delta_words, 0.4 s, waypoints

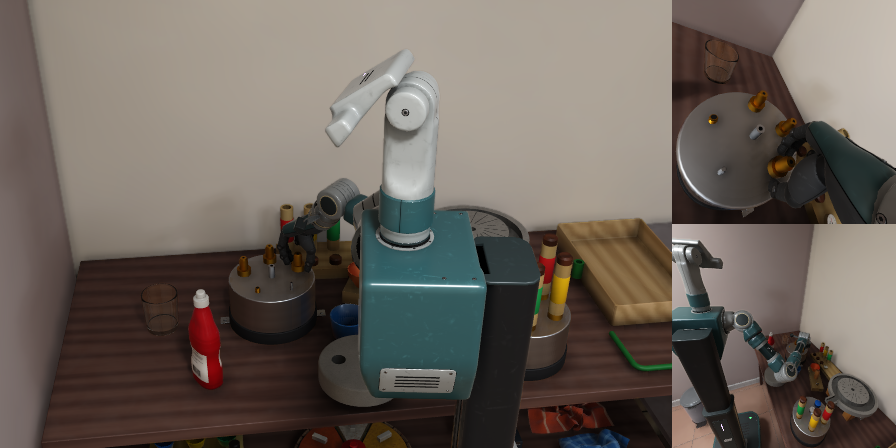R -76 1058 1614, 0 100 -1, -77 1 64, 39, tips 15 19 124, 24 74 125, 7 74 125, -10 40 66, -21 39 59. Base. Camera 2010, 0 51 86, 100 -1 0

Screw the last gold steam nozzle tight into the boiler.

R left 1 ccw 50t500500500i500500500m500500500r500500500l500500500 B500500500
